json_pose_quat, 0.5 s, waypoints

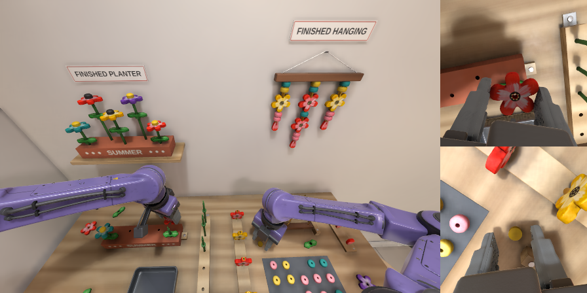R 314 -216 45, -8 11 -99, 83 56 0, 39. L 428 93 141, 10 -7 -99, -54 -84 0, 50. Base. Camera 135 -20 642, 78 -18 -60, -22 -97 0
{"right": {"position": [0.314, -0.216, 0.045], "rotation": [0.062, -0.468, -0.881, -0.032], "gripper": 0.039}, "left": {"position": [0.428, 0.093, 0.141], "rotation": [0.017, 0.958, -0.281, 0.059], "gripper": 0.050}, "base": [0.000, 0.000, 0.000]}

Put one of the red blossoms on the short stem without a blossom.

{"left": {"position": [0.406, 0.107, 0.131], "gripper": 0.041}}
